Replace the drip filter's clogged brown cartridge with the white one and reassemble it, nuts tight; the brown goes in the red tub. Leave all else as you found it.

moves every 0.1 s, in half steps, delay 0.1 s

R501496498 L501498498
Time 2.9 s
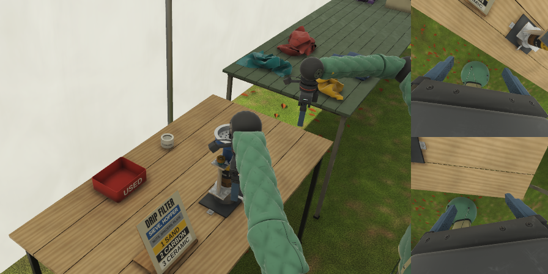C536 R609731604500600500530500595110e727695647 L535716484500600500530500595110e555678360

B502502498
B505506493
B511513486
B517519480
B523526473
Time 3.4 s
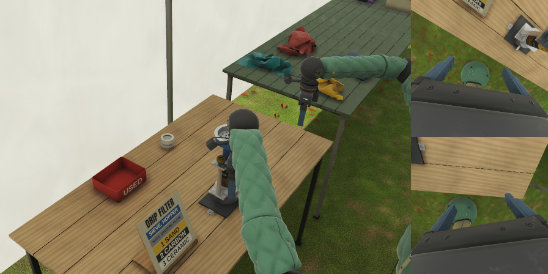C536 R610731604500600500533500594110e728695643 L531715487500600500533500594110e547678363

B528531467
L502498496 B532535462
B536539458
B538542455
B540544453
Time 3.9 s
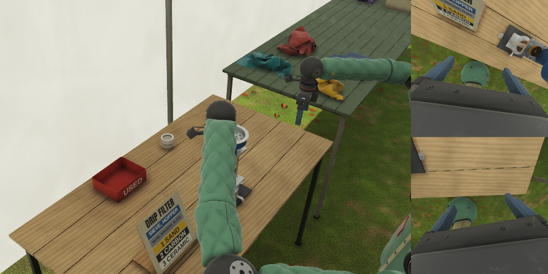C536 R609731605500600500546500589110e732695627 L516716500500600500546500589110e514678375

B542545450
B541544452
B541544452
B538542454
B537540456
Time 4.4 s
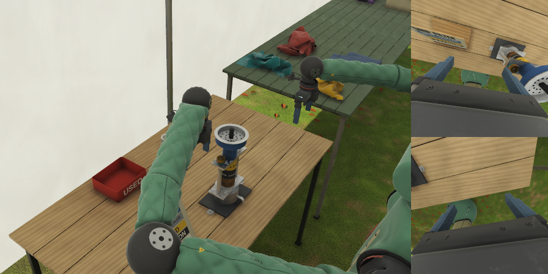C536 R610731607500600500560500580110e735696610 L501716518500600500560500580110e483678392

B532536461
R502496496 B529533465
B524527472
B519520478
B513515484
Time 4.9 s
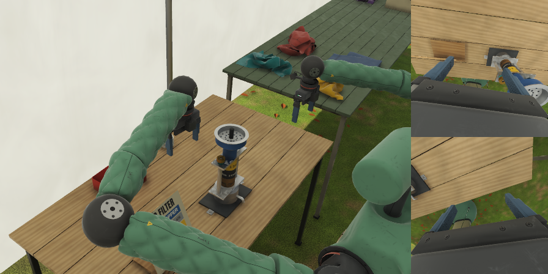C536 R611731607500600500570500572110e735696592 L490716534500600500570500572110e452677415

B507508491
hold
hold
hold
hold
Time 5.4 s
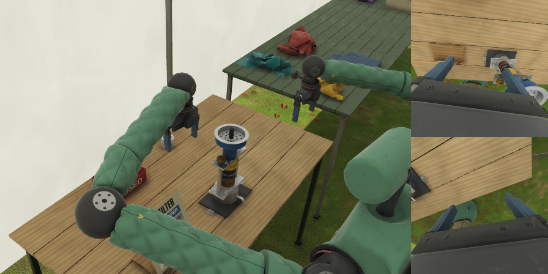C536 R612731607500600500571500570110e735696590 L490715536500600500571500570110e450677417

hold
L524486505500498500486
L555470514500496500464
L582458523500494500500
L594452527500490500467e530462564
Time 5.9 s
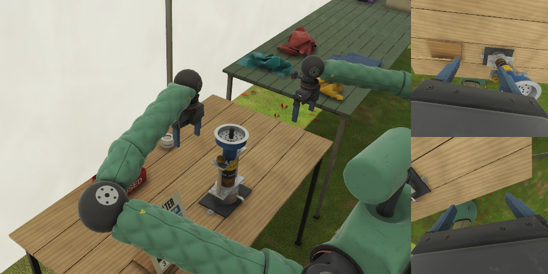C536 R611731607500600500571500570110e735696590 L500711539500600500569500572074e452674424

L598450529500490500500e536456567
L600450528502490501487e539458569
L600452528502492501500e541462570
L598456529501492498500e543464571
L581474522501492498500
